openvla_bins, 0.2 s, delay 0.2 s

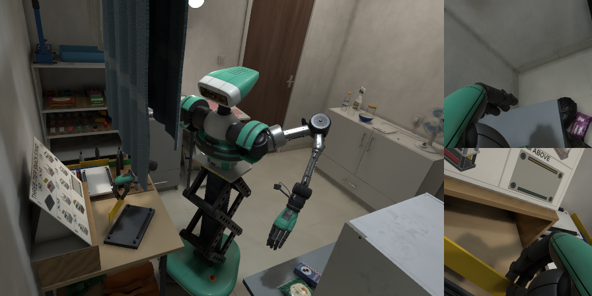R -474 229 1329, -22 89 41, -97 -23 -3, 0, tips 15 41 124, 24 54 125, 6 54 125, -10 42 56, -22 42 51. L 232 373 1203, -10 86 51, 64 -34 70, 96, tips 15 12 123, 21 -106 124, 4 -106 125, -13 -107 122, -28 -104 102. Base. Camera 1014, 13 -87 -47

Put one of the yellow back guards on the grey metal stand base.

128 130 129 128 128 130 0 128 128 128 128 128 128 128 128 128 128 128 128 128 128 128 128 128 128 128 128 128 255 128 128 128 128 128 128 128 128 128 128 128 128 128 128 128 128 128 128
